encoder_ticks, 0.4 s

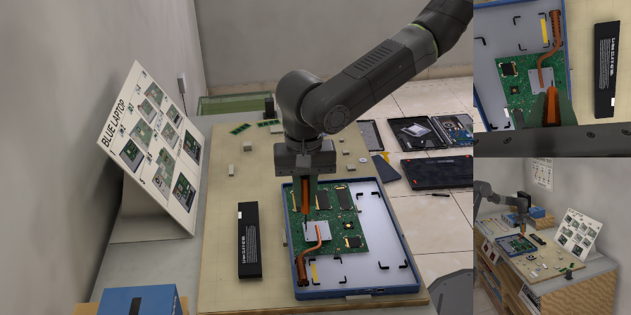R joints -52 48 61 0 71 118, 485 446 128, 0 0 -100, 91 41 0, 17. Torso joints 473. Base. Camera 226 1138 724, 42 -72 -55, -89 -44 -10
1451,2596,2742,2048,2853,3391,17,473,0,0,2048

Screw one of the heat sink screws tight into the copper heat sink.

1451,2594,2739,2048,2860,2983,0,473,0,0,2048
